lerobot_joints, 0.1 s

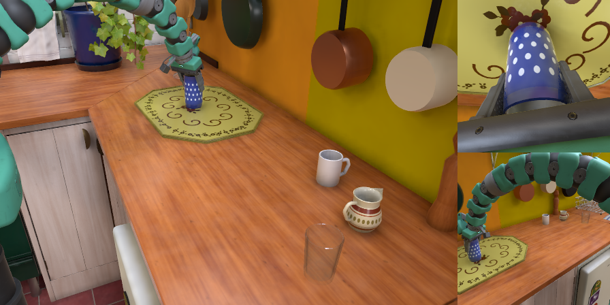R joints -8 20 -6 13 10 15 -8, 770 232 83, 35 15 -93, -39 92 0, 63. Torso joints 419. Camera 126 -937 528, 50 73 -48, 83 -56 0
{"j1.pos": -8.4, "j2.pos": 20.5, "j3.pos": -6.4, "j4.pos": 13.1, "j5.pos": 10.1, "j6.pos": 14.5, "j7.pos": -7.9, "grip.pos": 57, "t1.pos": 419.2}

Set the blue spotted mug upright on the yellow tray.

{"j1.pos": -8.4, "j2.pos": 20.5, "j3.pos": -6.4, "j4.pos": 13.2, "j5.pos": 10.1, "j6.pos": 14.5, "j7.pos": -7.9, "grip.pos": 93, "t1.pos": 419.1}
